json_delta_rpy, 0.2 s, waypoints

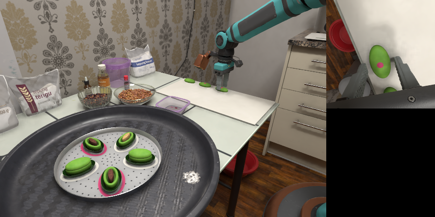R 606 -356 32, 0 0 -100, 25 97 0, 49. Camera 343 678 449, 45 -76 -46, -87 -50 -2

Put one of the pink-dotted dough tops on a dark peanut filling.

{"arm": {"position": {"x": -0.3, "y": -0.5, "z": -8.5}, "rotation": {"roll": -0.1, "pitch": -0.5, "yaw": -0.5}, "grip": 0.38}}
